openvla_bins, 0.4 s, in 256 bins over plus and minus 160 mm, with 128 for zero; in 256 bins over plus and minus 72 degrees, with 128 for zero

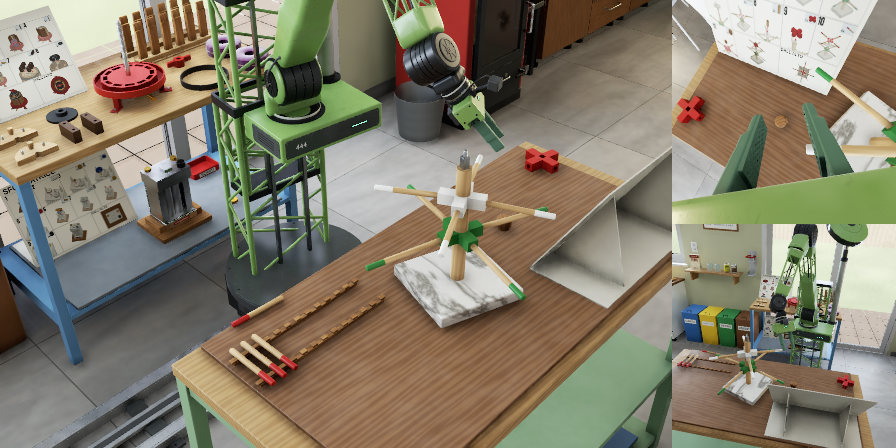R 354 -175 1760, 65 68 35, -14 55 -82, 43. Base. Camera 1972, -4 -81 -58

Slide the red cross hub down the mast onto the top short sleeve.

176 118 199 128 107 118 106 128 128 128
